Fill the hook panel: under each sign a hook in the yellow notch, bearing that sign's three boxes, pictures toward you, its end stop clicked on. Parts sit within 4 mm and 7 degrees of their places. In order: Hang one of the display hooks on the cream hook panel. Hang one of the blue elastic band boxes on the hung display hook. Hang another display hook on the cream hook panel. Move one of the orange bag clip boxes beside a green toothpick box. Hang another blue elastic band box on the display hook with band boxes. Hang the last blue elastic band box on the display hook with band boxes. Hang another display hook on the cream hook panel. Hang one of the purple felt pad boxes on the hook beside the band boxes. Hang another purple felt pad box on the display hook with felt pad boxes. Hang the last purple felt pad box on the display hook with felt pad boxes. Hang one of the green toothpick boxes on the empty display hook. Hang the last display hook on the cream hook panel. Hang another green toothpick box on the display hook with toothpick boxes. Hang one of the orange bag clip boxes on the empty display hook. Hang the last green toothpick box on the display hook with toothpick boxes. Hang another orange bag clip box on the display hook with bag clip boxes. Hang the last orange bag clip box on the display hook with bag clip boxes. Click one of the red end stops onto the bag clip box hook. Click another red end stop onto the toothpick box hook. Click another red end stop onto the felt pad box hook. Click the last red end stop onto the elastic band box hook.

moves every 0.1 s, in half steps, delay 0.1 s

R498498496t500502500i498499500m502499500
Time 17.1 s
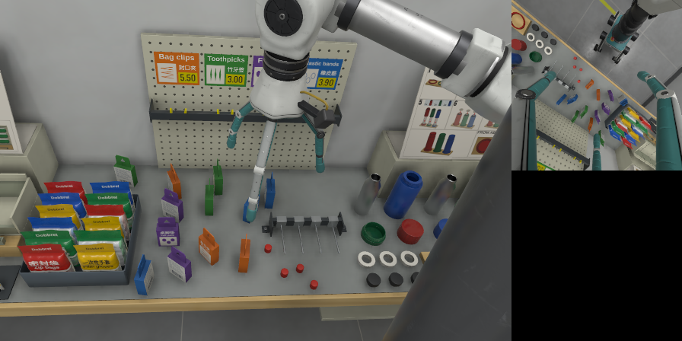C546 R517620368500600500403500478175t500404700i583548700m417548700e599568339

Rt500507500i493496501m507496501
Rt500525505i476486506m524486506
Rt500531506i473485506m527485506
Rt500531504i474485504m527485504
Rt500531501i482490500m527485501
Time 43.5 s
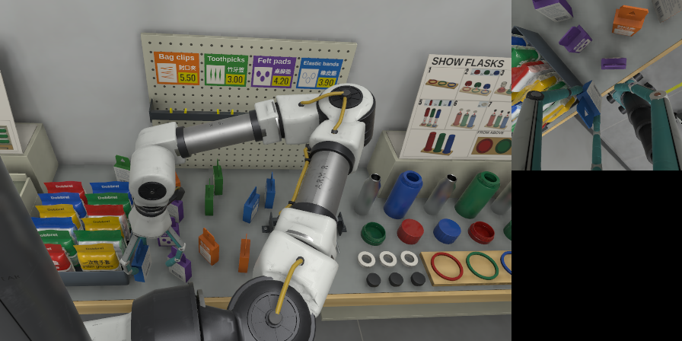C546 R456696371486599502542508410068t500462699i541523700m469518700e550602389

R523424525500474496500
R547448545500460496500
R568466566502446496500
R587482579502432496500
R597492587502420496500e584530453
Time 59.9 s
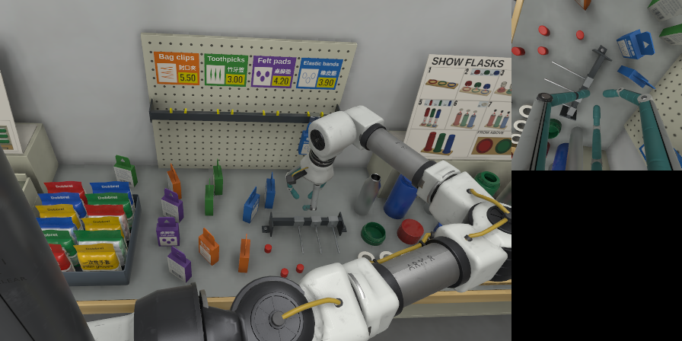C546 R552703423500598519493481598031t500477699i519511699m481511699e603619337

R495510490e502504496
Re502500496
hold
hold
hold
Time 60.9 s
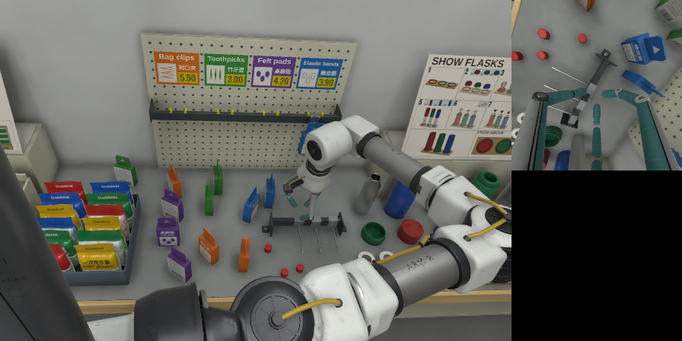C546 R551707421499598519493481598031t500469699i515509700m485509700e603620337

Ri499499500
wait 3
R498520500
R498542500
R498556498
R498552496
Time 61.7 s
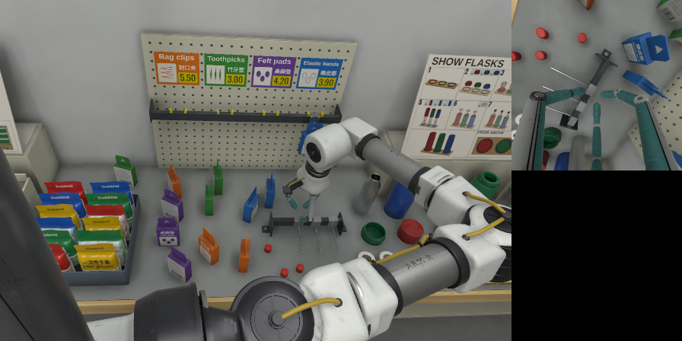C546 R551710421499598519493481598030t500467699i514508700m486508699e603620338

R498534496
hold
hold
hold
hold
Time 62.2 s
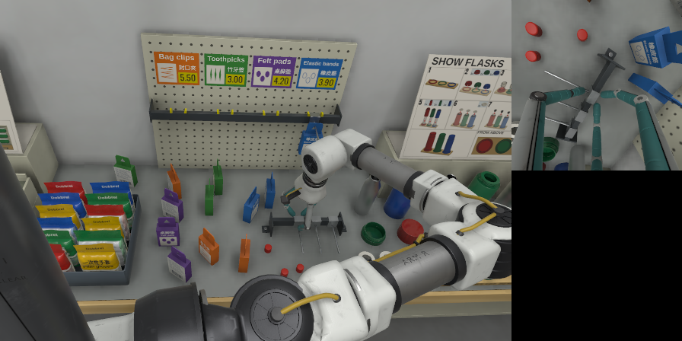C546 R551718421499598519493481598030t500467699i514508700m486508699e602620339

Rt500505500i496498500m503498500
hold
Rt500505500i495497500m503498500
Rt500505500i495497500m503498500
Rt500505500i495497500m503498500
Rt500505500i495497499m504498500
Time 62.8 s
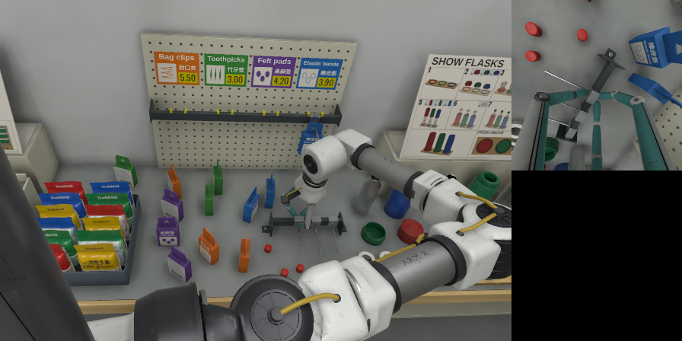C546 R551718421499598519493481598018t500475699i508505700m490506699e602621339

Rt500505500i495496499m504498500
Rt500499500m504497500
Rt500499500m504497500
Rt500502499i498498499m501498499
Rt500508498i492494496m507495496
Rt500513496i486491493m513492493
Rt500516496i481488491m517489492
Rt500515496i482488491
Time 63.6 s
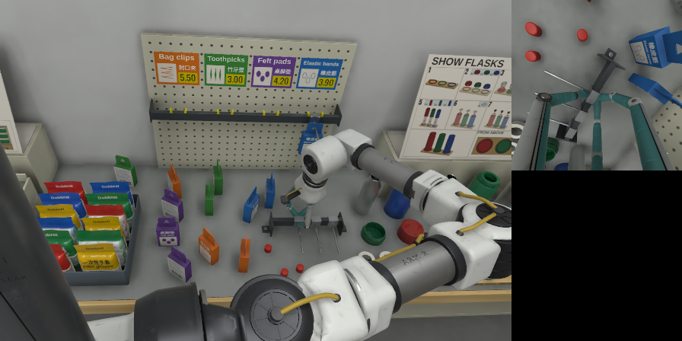C546 R551718421499598519493481598009t500478699i504504700m495504699e602621339

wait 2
R498484498
R498466498
R498444498
R496430498
R488418505
R473410516
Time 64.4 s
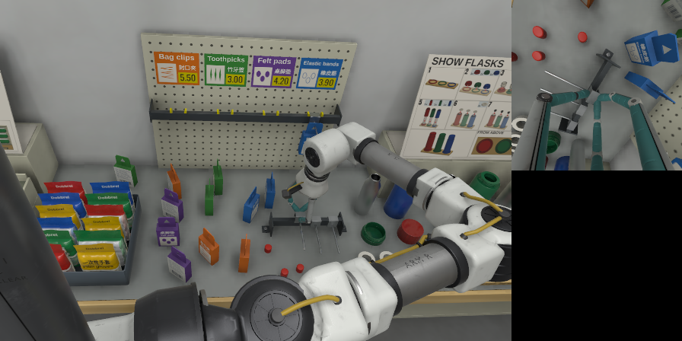C546 R551711421499598519493481598009t500478699i504504699m495504699e603620338

R456404529
R436396542498500500500
R421398552
R409402561496500500500e441442591
R401412566
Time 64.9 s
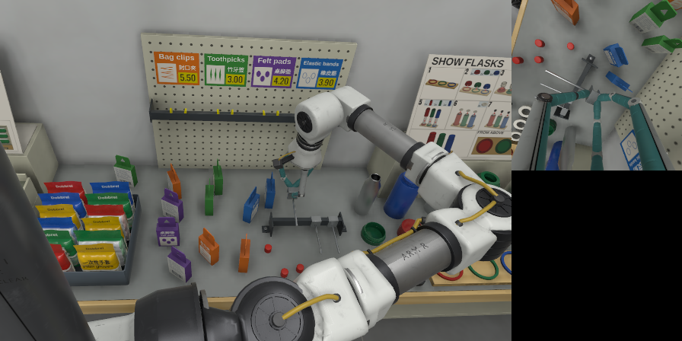C546 R542691428499598518493482598009t500478699i504504699m495504699e599615346

R398416570
R396418570498502500500
R394420570
R394422570498500500500
R394422570498500500500
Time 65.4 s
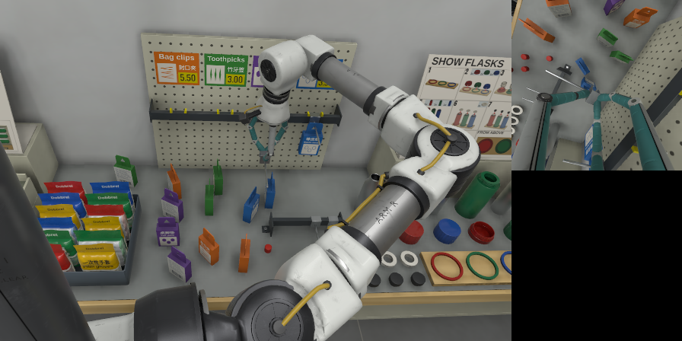C546 R521674443499599516494484599009t500478699i504504699m495504699e582603367

R400422568e394456570
R403426563
R419436553
R438452538500500500500
R463470522
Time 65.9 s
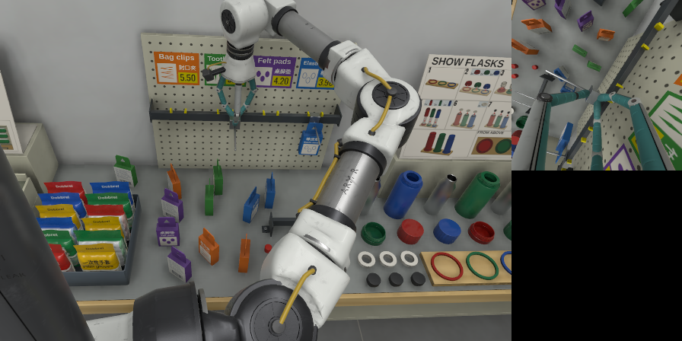C546 R500658458499599514494486599009t500478699i504504699m495504699e560594381

hold
R494494502
hold
hold
hold
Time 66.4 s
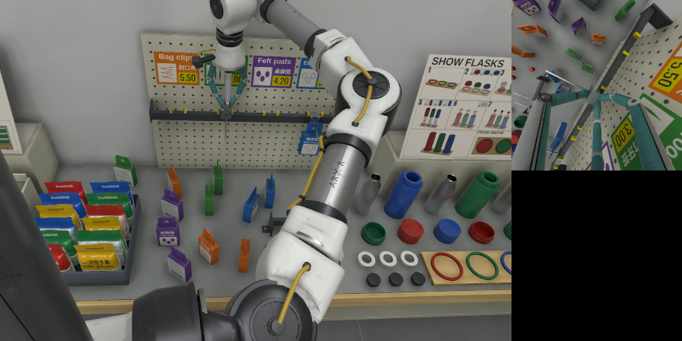C546 R495655461499599514494486599009t500478699i504504699m495504699e554592384

R496502502500498498500
R494504508500496498500
R495506514
R495506518
R497502518
R497500516
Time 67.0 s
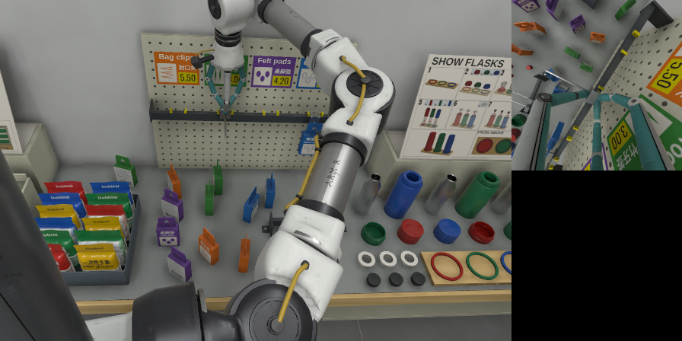C546 R495656464499599513492487599009t500478699i504504699m495504699e552593385

R497498512
R496498508
hold
R498498500
R498502500
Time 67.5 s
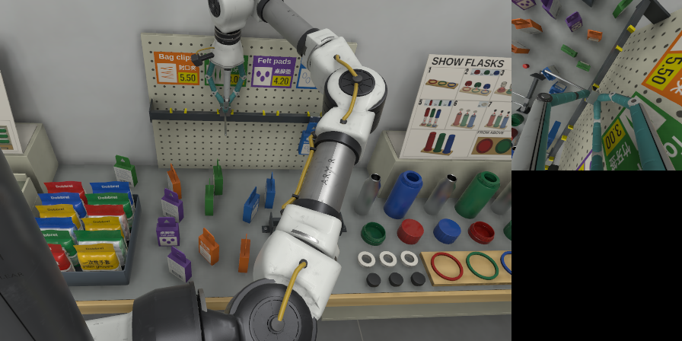C546 R494657467499599513492487599009t500478699i504504699m495504699e550594387

R498508500
R498514498
R500518498
R500520498
R500520496
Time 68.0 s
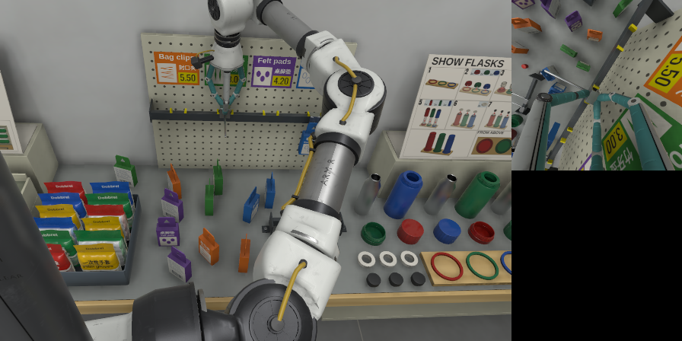C546 R494659467499599513492487599009t500478699i504503699m495503699e550595387

R500518496
R498516496
hold
hold
hold
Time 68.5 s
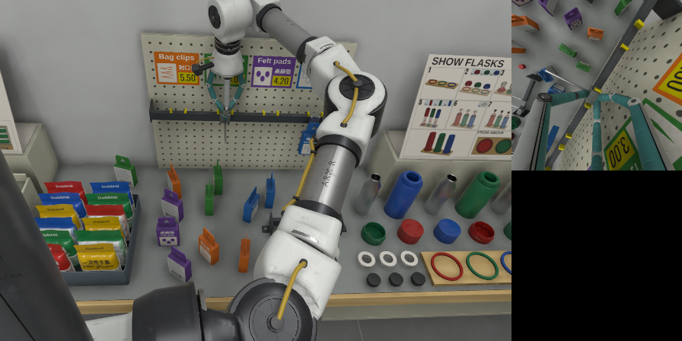C546 R494663467499599513492487599009t500478699i504503699m495504699e551596387

R498500498t500494500i504501499m496502499
Rm496501499
Rt500494500i504501499m496502499
Rt500494500i504501499m494503501
Rt500494500i505502500m494503501
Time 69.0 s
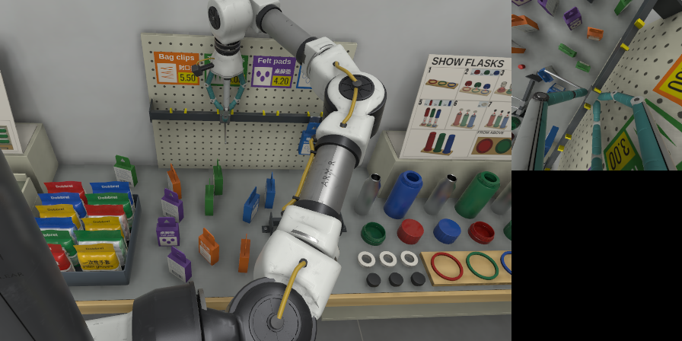C546 R494663467499599513492487599019t500471699i507505698m491505698e551597387

Rt500496500i506503501m494503501
Rt500498500i506504501m494503500
Ri506504501m494504501
Ri506504501m494504501
Rt500499501i506503501m495503501
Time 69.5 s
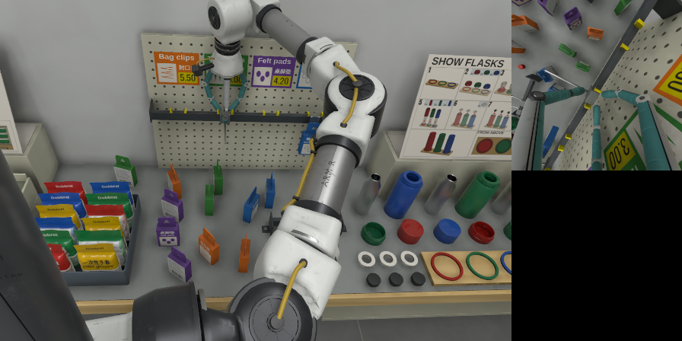C546 R494663467499599514492486599037t500466699i516510699m481511699e551597387

Ri506503500
Rt500499500i504502500m498501500
Rt500498500
Rt500497500
R498486496t500498500
R500468494
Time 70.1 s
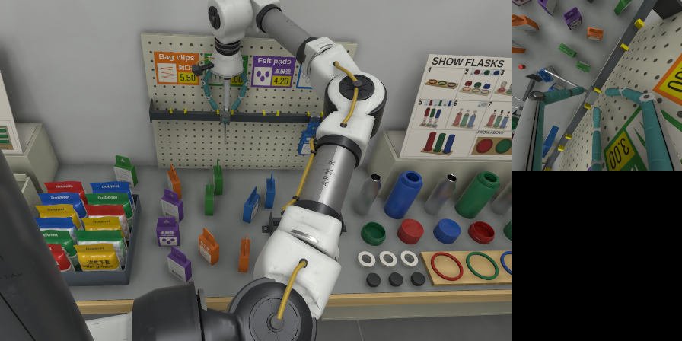C546 R494663467499599514492486599046t500464699i523513699m477513700e551597387

R499452488t500501500
R501448474
R501454450500502500500
R500464424502506500500e548478469
R498480398502514504500
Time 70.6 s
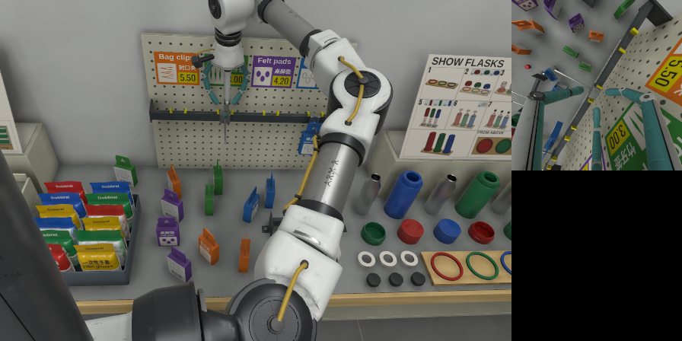C546 R495656463499599514492486599046t500464699i523513699m477513700e552593385

R495496380504524508500
R491514370505534512500
R485528369507544516500
R471540377507550520500
R452554392507554522500e543518474
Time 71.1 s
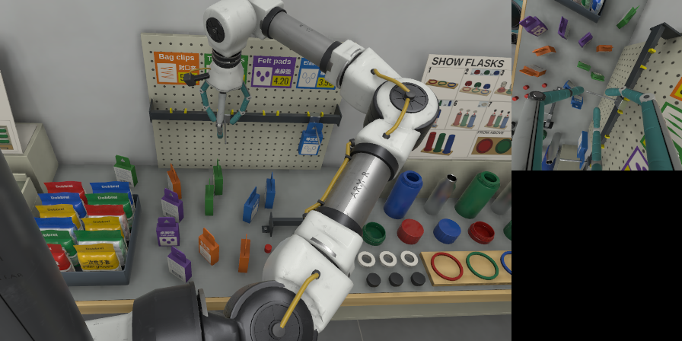C546 R493656440497598518512482598046t500464699i523513699m477513700e568592376

R433568418507556524500e514512493
R417580447505558526500
R408588475506560528500
R406594503506562530500
R414594535506560530500
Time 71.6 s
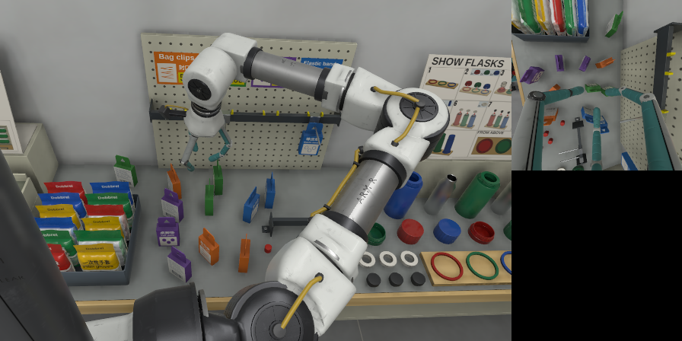C546 R480670425490596527553482583046t500464699i523513699m477513700e570595375

R427592564504556530500
R443582583504550530500
R457570595503542526500e464542530
R471554586503532520500
R482536567503522514500
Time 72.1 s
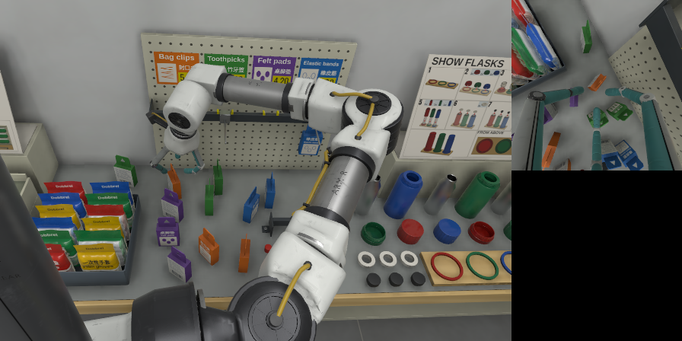C546 R464689438483592535583494555046t500464699i523513699m477513700e559603385

R488522543502512508500
hold
hold
hold
hold
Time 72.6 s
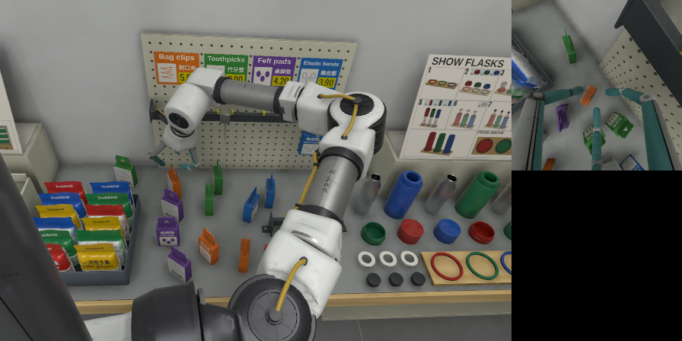C546 R462694448481591538588499547046t500464699i523513699m477513700e555607387

R498524498500504500500
R496552498500508502500
R496584498500510502500
R496594500
R498586498
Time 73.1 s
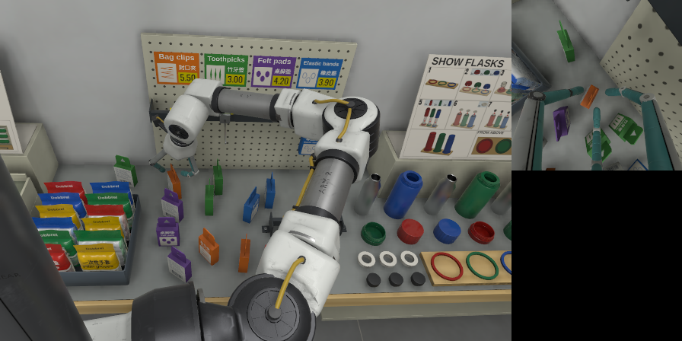C546 R461704448482591538590500543046t500464699i523513699m477513700e553610388

R498566496
R500538496
hold
hold
hold
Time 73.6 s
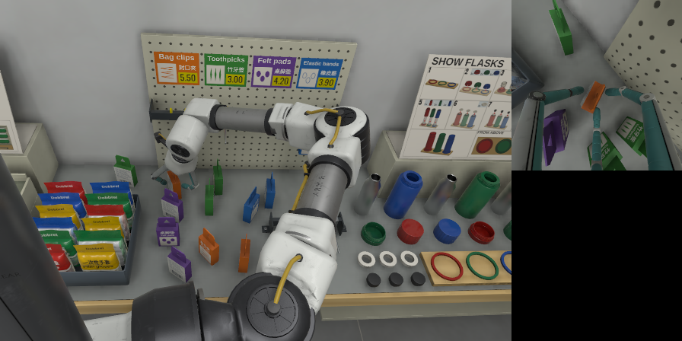C546 R461715448482590539591500542046t500464699i523513699m477513700e551616390

hold
Rt500504500i497499501m503498501
hold
Rt500504500i497498501m503498501
Rt500504500i496498500m504498500
Rt500504500i496497500m505497500
Rt500504500i496497499m505497499
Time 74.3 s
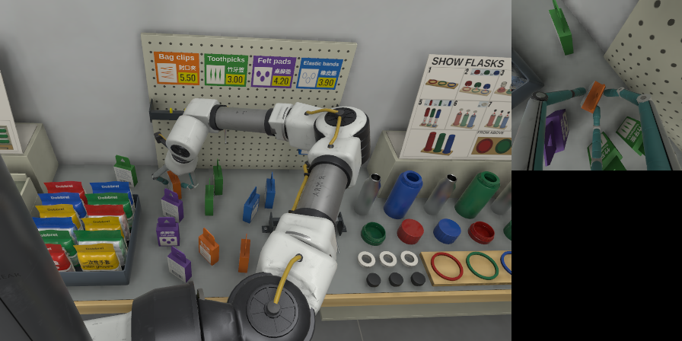C546 R461715448482590539591500542037t500469700i519511701m481511701e551616390

Rt500504500i496497499m505497499
Rt500504500i496498500m505497499
Rt500504500i496498500
Rt500505500i496498500m504497499
Ri496497499m504496499
Rt500506499i496496499m504495499
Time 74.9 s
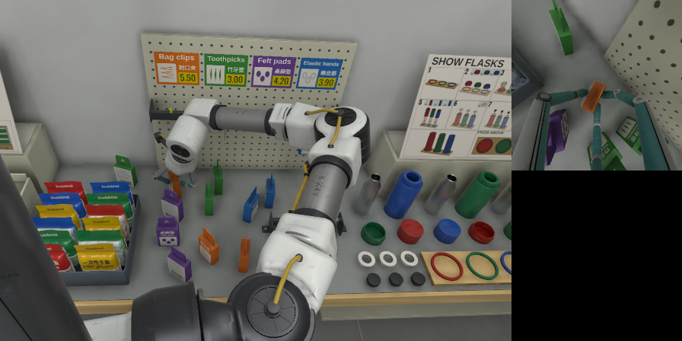C546 R461715448482590539591500542023t500474700i512508700m488508700e552616390

Rt500508498i495494498
Ri495493498m504494498
R498484498m505493498
R498458498e502480498
R498422498e508462494
R498390496
R498372496500502500500
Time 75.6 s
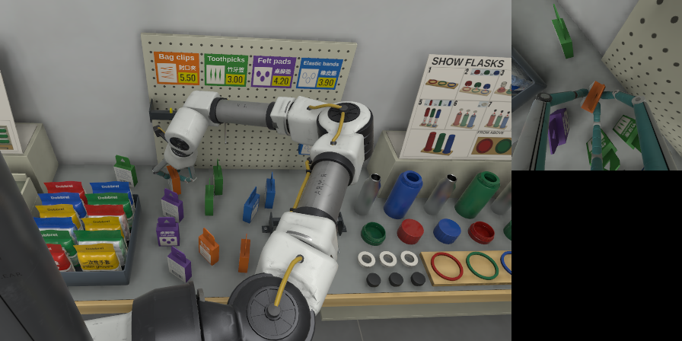C546 R461708449482590539591500542021t500474700i511507700m489507700e552613389

R498372496498506498500
R502388494498512498500
R509410485496520498500
R528434470496530498500
R551456453496544498500e527464478
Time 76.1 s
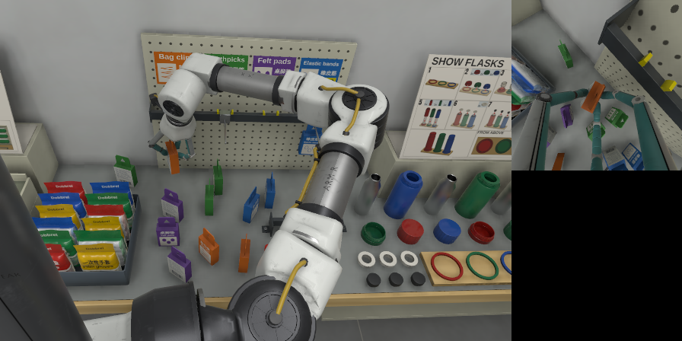C546 R463684447485591539594500535021t500474700i511507700m489507700e554603387

R572472434498560498500
R592486419500574498500
R599492412502578498500
R601496412504576498500
R596508419504560498500e544496469
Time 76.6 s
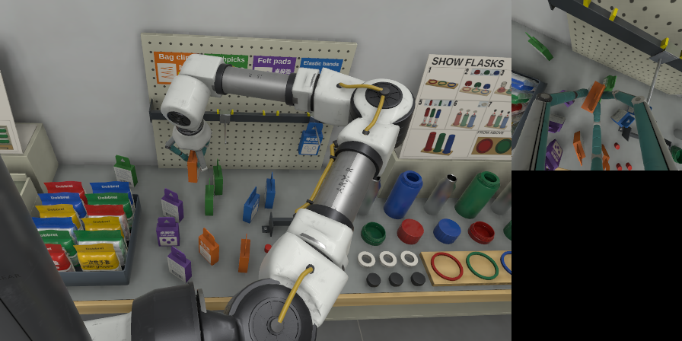C546 R481680433504591541599500489021t500474700i511507700m489507700e561596382

R584524427504540498500e546506469
R571550440502522498500
R555576451500510498500
R540598464
R523610477
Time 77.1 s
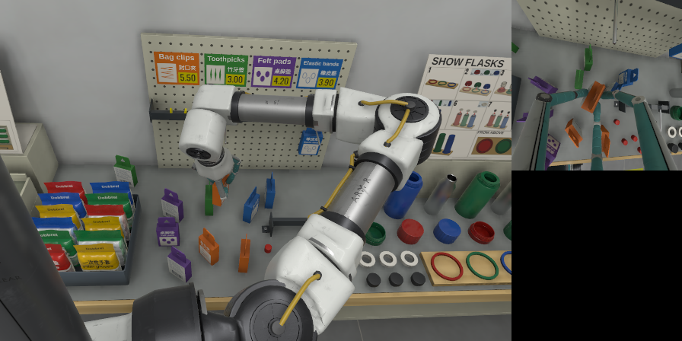C546 R498689420515590541594500466021t500474700i511507700m489507700e571598376

R511600487e499540510
R504580492e497532510
R500550496
hold
R498508498
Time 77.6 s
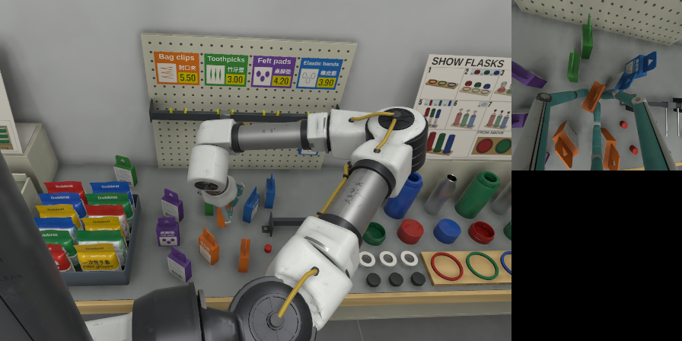C546 R501707418515590540594500466021t500474700i511507700m489507700e570606378

hold
hold
hold
R498512496500500498500
R498526496500498496500
R498538498
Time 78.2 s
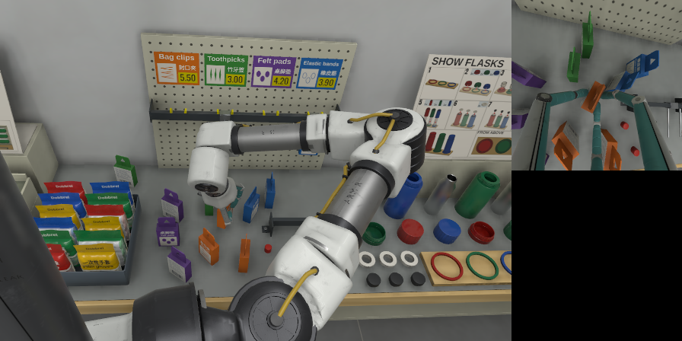C546 R500708418515590540594500466021t500474700i511507700m489507700e570607378

R498536498
R500524498500500500500
R500510498
hold
hold
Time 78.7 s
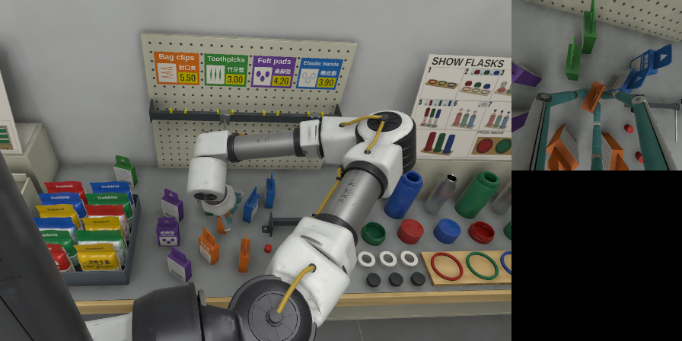C546 R501715418516590540594498466021t500474700i511507700m489507700e568610380

hold
hold
Rt500494501i504502500m496502500
Rt500493501
Rt500492501
Rt500494500i505503500m495503500
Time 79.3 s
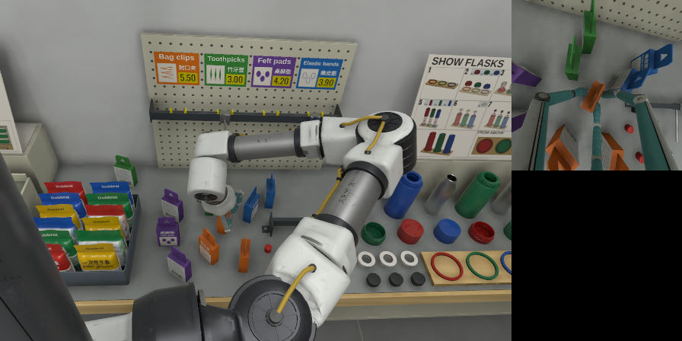C546 R501715418516590540594498466030t500468701i514509700m486509700e568610380

hold
Rt500496499i505503500m495503500
Rt500496499i505503500m495503500
Rt500496499i505502500m496502500
Rt500495500i505502500m496502500
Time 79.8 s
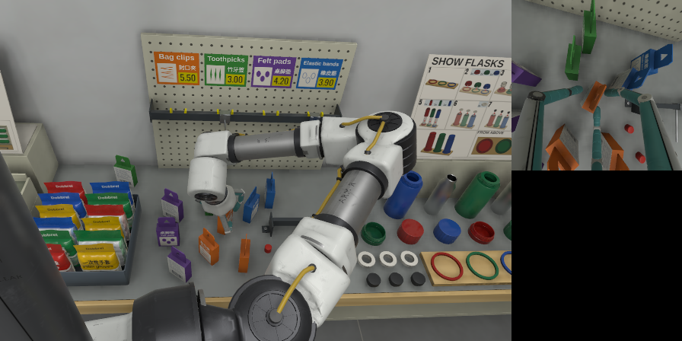C546 R501715418516590540594498466046t500461700i521513700m479513700e568610380

Rt500495500i505502500m496502500
Rt500495500i504503500m496502500
Rt500496499i504503500m496502500
Ri504503500m496502500
Ri505502500m496502500
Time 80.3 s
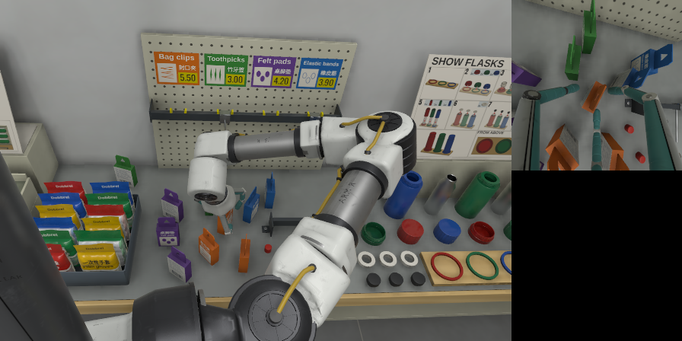C546 R501715418516590540594498466061t500453700i528517700m473516700e568610380

R498484496i505502500m496502500
R498462498i504503500m496503500
R498432498i504503500m496503500e517472483
R500410498i504503499m496502499e521456477
R502404500498508504500i504502499m496502499e527462472
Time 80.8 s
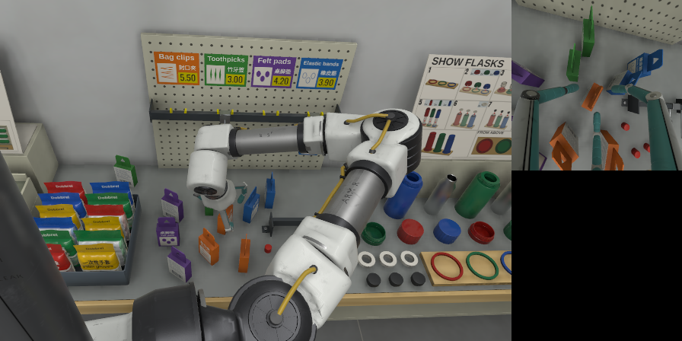C546 R501708418516590540594498466071t500453699i535521700m467520700e569608379

R508416506492522508500i504502499m495502499e531476472
R523438513487542517500i503502500m495503500e531494472
R535464522483560521500i502501500e533504474
R544482528481572523500
R546494528479578521500
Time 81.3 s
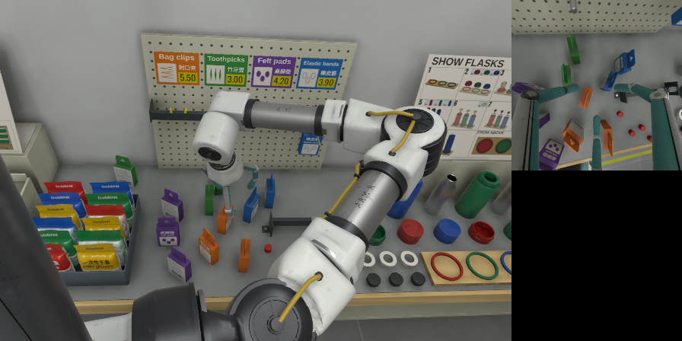C546 R505695420516594529583504444080t500453699i540523699m460523700e575603374

R546498528479580519500
R544500528479580515500
R546500528481578511500
R546500528480574507500e500510502
R543500524484562503500e496506504
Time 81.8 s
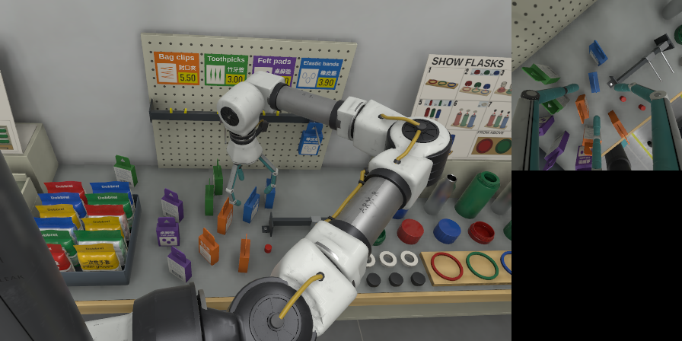C546 R515695424514599505537500407080t500453699i540523699m460523700e577606372

R535500520488546501500
R525500513492528498500
R512498505496514498500
hold
hold
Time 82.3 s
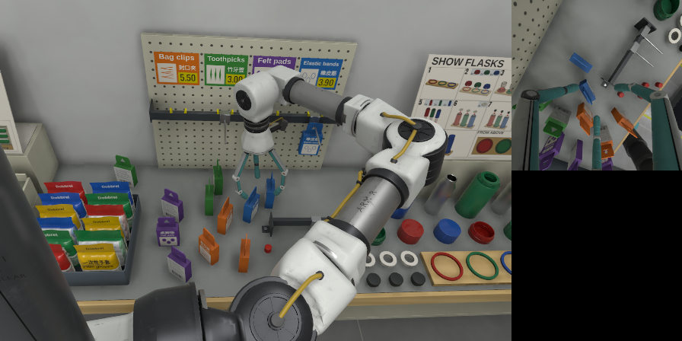C546 R521696427513599494511492401080t500453699i540523699m460523700e577607373

hold
R498520500502504500500
R498546502502508500500
R498572502502510500500
R498584500
R498574498
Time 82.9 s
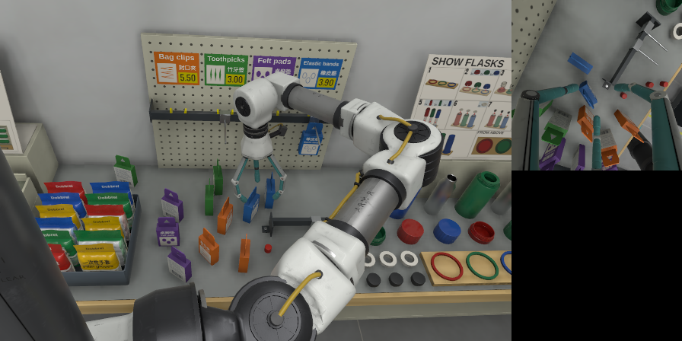C546 R521702428513599494507493401080t500453699i540523699m460523700e576610374

R500556498
R500532498
hold
hold
hold
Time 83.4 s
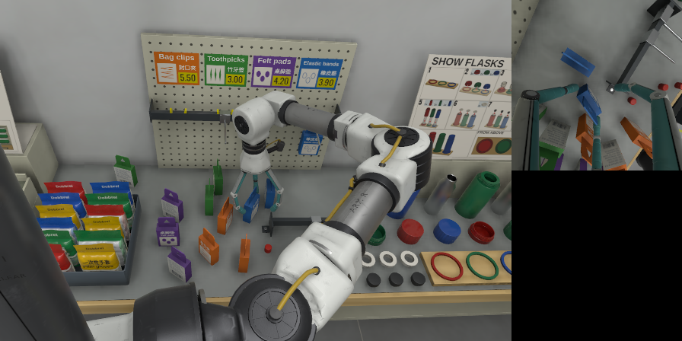C546 R521714428513599494506493400080t500453699i540523699m460523700e575614376

hold
Rt500506500m506497500
hold
Rt500506500m506497500
Rt500504500m505497500
Rt500503500m505497500
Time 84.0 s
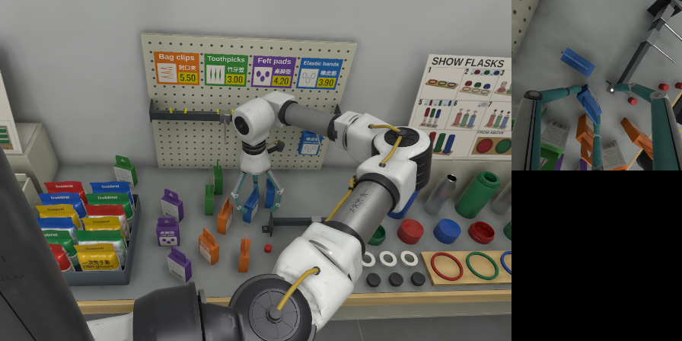C546 R521714428513599494506493400072t500459699i540523699m466520700e575614375

Rm505497500
Rt500503500m505496499
Rt500504500m505495499
Rm505493499
Rt500504500
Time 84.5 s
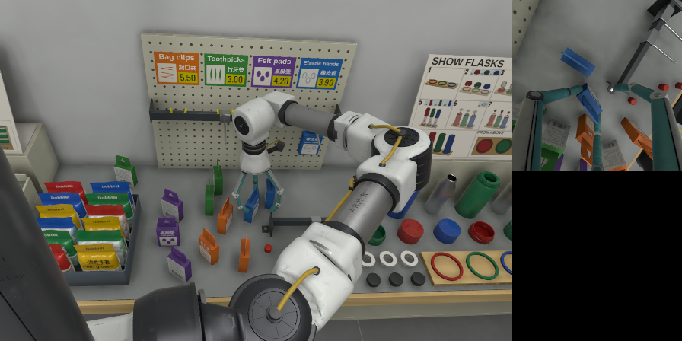C546 R521714428513599494506493400068t500461700i540523699m470519700e575614375

Rm504492499
Rt500505500
hold
hold
R498472498
R498444498e506478494
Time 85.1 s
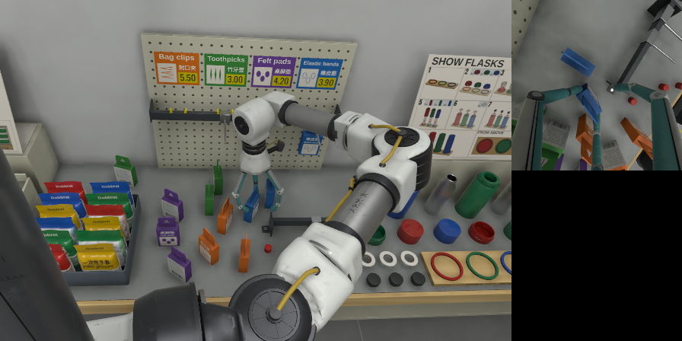C546 R521714428513599494506493400068t500461700i540523699m469517700e575614375

R498408498e509466487
R500384496500502500500e509456485
R500370496500506500500
R502366496500512500500
R512368495500528500500
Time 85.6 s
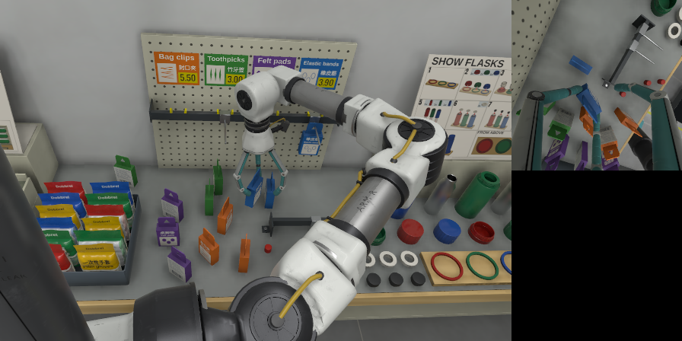C546 R521693428512599494504494400068t500461700i540523699m469517700e577607373

R524376495500544502500
R544396494500556502500
R558420495500560502500
R576450498500564500500
R590472503500568500500e538502460
